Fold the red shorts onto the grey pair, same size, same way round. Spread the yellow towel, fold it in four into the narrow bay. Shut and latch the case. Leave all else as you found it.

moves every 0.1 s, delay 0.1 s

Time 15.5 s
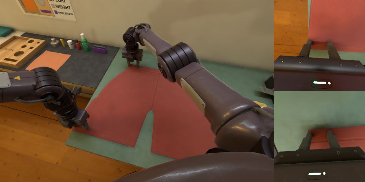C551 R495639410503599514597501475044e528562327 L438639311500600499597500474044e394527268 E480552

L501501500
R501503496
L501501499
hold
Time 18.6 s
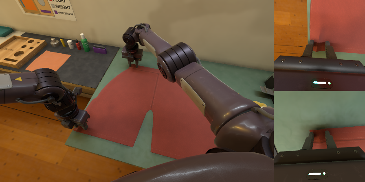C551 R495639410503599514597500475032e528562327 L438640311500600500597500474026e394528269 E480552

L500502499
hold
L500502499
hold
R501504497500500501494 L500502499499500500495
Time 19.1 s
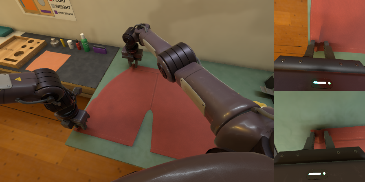C551 R495639410504599514597500475026e528562327 L438640311500600500597500474025e394528269 E480552

hold
hold
L500503499
R502503496
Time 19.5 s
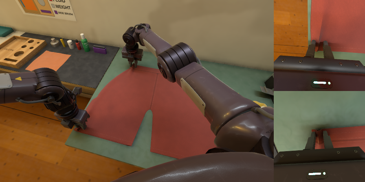C551 R494639410503599514597501475021e528562327 L438640312500600500597500474021e394528269 E480552

L500502499500500500500
R501504497500500500494 L500502499500500500493
hold
L501502498
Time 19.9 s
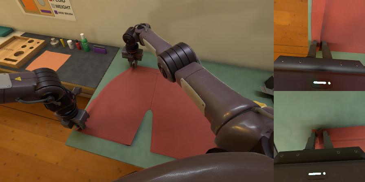C551 R495639410503599514597501475021e528562327 L438640312500600500597500475015e394528269 E480552

hold
R502503497500500500492
hold
R502504497500500500508 L500503498500500500503
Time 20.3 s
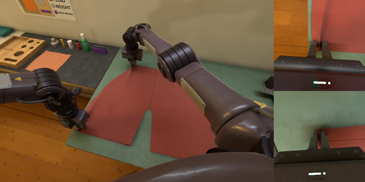C551 R494639410503599514597501475009e528562327 L438640312500600500597500475015e394528269 E480552

hold
L500502498
L500502498499500500497
hold
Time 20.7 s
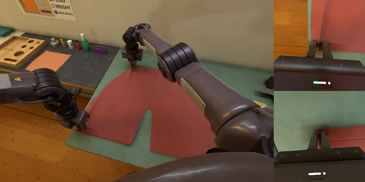C551 R494639410503599514597501475016e528562327 L438640312500600500597500475017e394528268 E480552

hold
L500503498500500500509
hold
R503503497500501500493 L500502498499500501495
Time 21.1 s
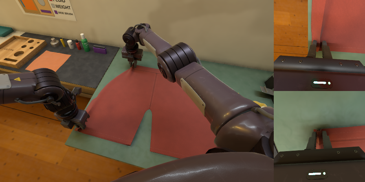C551 R494639410503599514597501475017e528562327 L438640311501600500597500475015e393528268 E480552

hold
R503504497500500500493 L501502499500500500500
L501502498500500500493
L500503498
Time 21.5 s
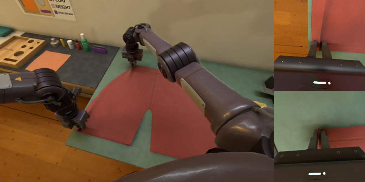C551 R494639410503599514597501475010e528562327 L438640312500600500597500475009e394528269 E480552

R502503496
R502503496499500500497 L500502499499500500497
hold
L501503498500500500504
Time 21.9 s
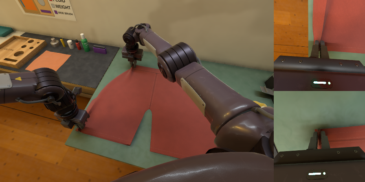C551 R495639410503599513597501475010e528562327 L438640312500600500597500475004e394528269 E480552

R501499497 L500500499
hold
L501500500
hold
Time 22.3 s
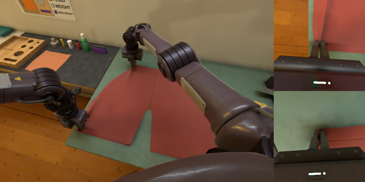C551 R495639410503599513597500475006e528561326 L438640311500600500597500475005e394528268 E480552

R501500498501500500496
L500500499500500500495
hold
hold
hold
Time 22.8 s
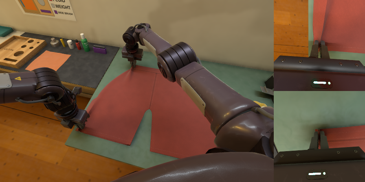C551 R495639410503599513597500475005e528561326 L438640311500600500597500475006e394528268 E480552

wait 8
L501501499
hold
hold
R501496496 L502495498
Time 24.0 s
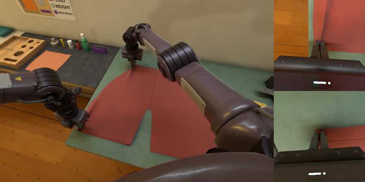C551 R495639410503599513597500475005e528561326 L438640311500600500597500475002e394528268 E480552

R502493495e505505501 L505488498
R503489495e507507501 L507481499
R504487495e506505501 L510475498
R504486494500500501500e506504501 L511473497
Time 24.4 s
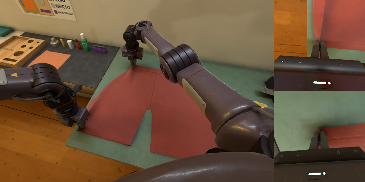C552 R495636409503599514597501475005e530563326 L441634311500600500597500475002e394526267 E480552

R504487494500501501500e506504501 L512474497
R504488496501501501500e505505500 L512475497
R504489496501501501500e505506500 L513476497
R505489495501501501500 L513476497
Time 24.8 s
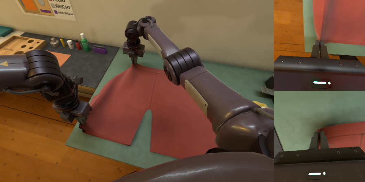C551 R496632409502599515597502474005e534566327 L445624310500600500597500475002e396520266 E480552

R505490495501501502500 L513476496
R505491496 L515475496
R505490496501501501500 L516476496
R505490496501501501500 L516477496e510487501
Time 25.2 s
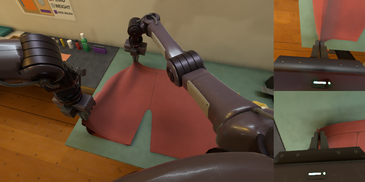C551 R498627408500599516596505473005e536568327 L452611309500600500597500475002e398515265 E480552

R506493496 L515478495
R505494497501500501500 L513482496
R503496497501501501500 L510487497
R502498497 L504493498
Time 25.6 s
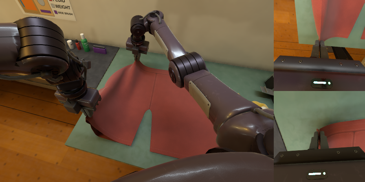C551 R500624407499598518596506472005e538569327 L458604308500600500597500475002e401510265 E480552

hold
hold
hold
hold
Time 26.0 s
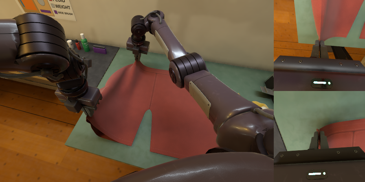C551 R501624407498598518596507471005e538570327 L459602307500600500597500475002e402509264 E480552

R500498498
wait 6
B498496501
B493489504
L502499498 B488480508
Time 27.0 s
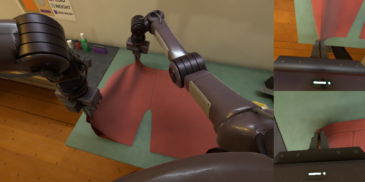C552 R501624407499598518596506471005e539570327 L459602307500600500597500475002e402509264 E480552

B484471511
B479464513
B475457515
B473452518
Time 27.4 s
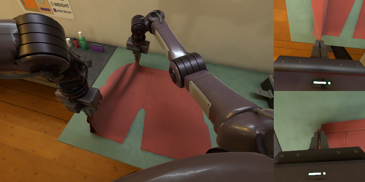C552 R501624407499598518596506471005e539570327 L459602307500600500597500475002e403509264 E480552

B471448520
B469445520
B468443521
B468443522
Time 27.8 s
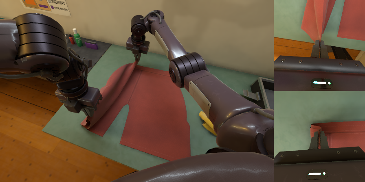C551 R501624407499598518596507471005e539570327 L459602307500600500597500475002e402509264 E480552

B468444521
B469446520
B472449519
B475454517
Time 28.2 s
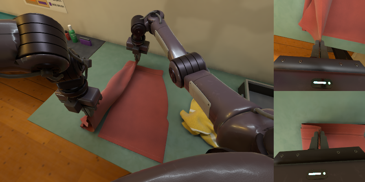C551 R500624407498598518596507471005e538570327 L459602307500600500597500475002e402509265 E480552

R499499498500499500500 B477461515
B481468512
B486475509
B490483507
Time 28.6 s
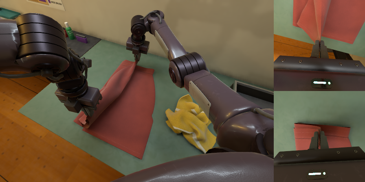C551 R500624407498598518596507472005e537570327 L458602307500600500597500475002e401510265 E480552

B495491504
hold
hold
hold
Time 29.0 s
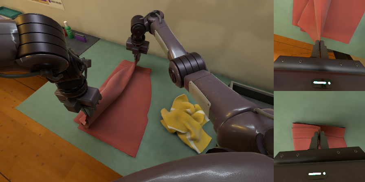C551 R500624407498598518596507472005e537570327 L458602307500600500597500475002e401510265 E480552

hold
hold
hold
hold
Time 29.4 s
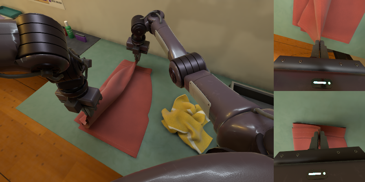C551 R501624407498598518596507472005e539570327 L459602307500600500597500475002e402509264 E480552

hold
hold
hold
hold
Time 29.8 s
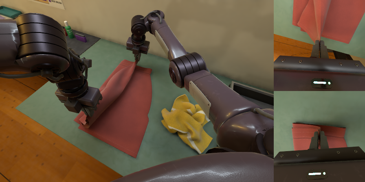C551 R501624407498598518596507472005e538570327 L459602307500600500597500475002e402509264 E480552

R501499497501500502500 L505501496500501501500
R502500497502500504500 L511504493500501502500
R504501496503501506500 L518508490499502503500
R505501496504502508500 L522510488499503503500
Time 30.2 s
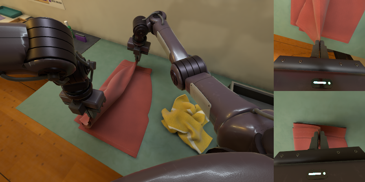C551 R501624407495598519595510472005e540572326 L461603306498600500597502474002e404509266 E480552

R506502496504501509500 L522511487499504504500
R505503495504501509500 L521513487499504504500
R505503495504502509500 L520514488499503503500
R504503496504501509500 L518514489499503503500
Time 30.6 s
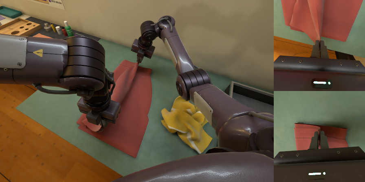C551 R503626406482595526592526470005e546582323 L472609300492600498594507468002e413511274 E480552

R504503497503501509500 L517515490499503504500
R504504496503501509500 L516516490499503504500e528505513
R505504496502501510500 L514518491499503505500
R504504496501501511500 L513519491499503505500
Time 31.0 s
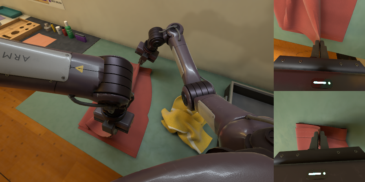C551 R505628404470590531587540470005e552591318 L479616297485599497592512463002e425513280 E480552

R504506496500501512500 L513520491498503505500
R504507496500500512500 L512521492498502505500
R505507496500500512500 L511523493498502505500
R505507496500501511500 L510523494499502505500
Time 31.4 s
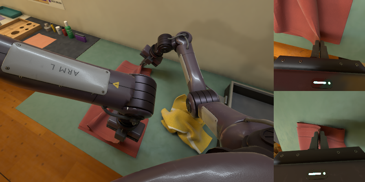C551 R507631404456584531579553470005e556596313 L485625294478597494590518460002e437518286 E480552

R503506497501501509500 L508519495499502504500
R502504497501500507500 L504514496499502503500
R501501498500500504500 L501507497500501501500
hold
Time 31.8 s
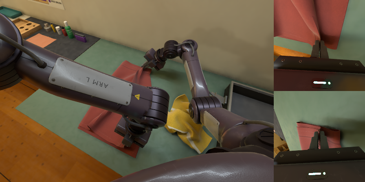C551 R508634403445577532571563469005e558600310 L488633292471596493587523457002e447524288 E480552

hold
hold
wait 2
R499499499
R497499500 L499499498
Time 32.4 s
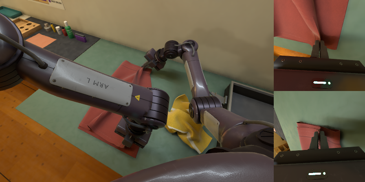C551 R509634403444577531570564469005e559600310 L488634292472596494587523457002e448525288 E480552

hold
hold
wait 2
R500499499500500500510 L500499499500500500510
R500499499500500500507
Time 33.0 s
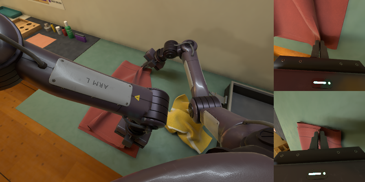C551 R508634403444577531570564469005e558600310 L488634292472596494587523457002e448525288 E480552

hold
hold
hold
hold
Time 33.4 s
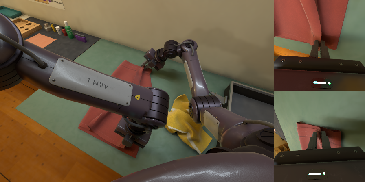C551 R508634403444577531570564469012e558600310 L488634292472596493587523457012e448525288 E480552

R499498498500500500519 L499499498500500500519
R500498498 L499499498500500499500
R504496496500501499524 L501497499500500498509
R511493493 L504492498500500496500e495494498
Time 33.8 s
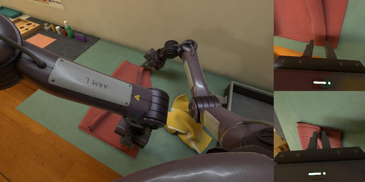C551 R508634403444577531570564469012e558600310 L488634292472596493587523456031e447525288 E480552

R516489491499500498508 L506488497501500495505
R517486490499500498500e518492503 L506486497501500495500
R514485491499500497500e529487505 L504485499500500495500
R509486492499500493500e530481508 L502484500501500495500
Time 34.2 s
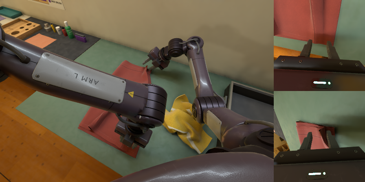C551 R514631401446578531571562468040e563600310 L490630291478597494588518456041e443522287 E480552

R505485493500500490503e527475511 L499485502502500495500
R503483492500500489500e526470512 L497484504502500494500
R502481490500500490500e523466513 L495484505501500494504
R501480490500500490500e520462513 L494484506501500495500
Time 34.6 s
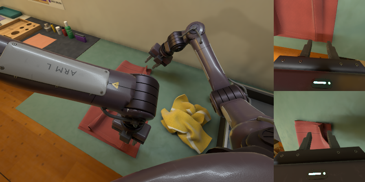C551 R517625398456584531578553467043e576589313 L491623292485599496589511457041e435518285 E480552

R500481490500500490500e514462513 L494484506502500495500
R500485491500500492500e508469510 L494487505502500496500
R499490493500500495503e503479507 L495492504
Re500490504 L497496501500500499500
